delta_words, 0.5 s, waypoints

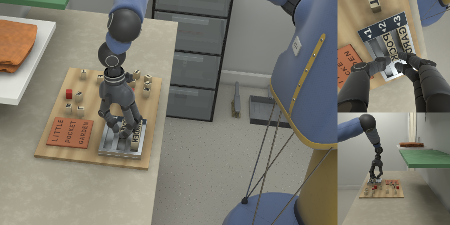R -51 1084 1321, 13 99 0, 86 -11 -49, 12, tips 0 -18 176, 15 19 178, -15 13 176. Base. Camera 1148, 5 61 79, 100 -9 0

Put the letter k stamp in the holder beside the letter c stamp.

R right 2 down 1 away 1 tipleft 2 close 11t500501500i500498499m500499500 B500500500
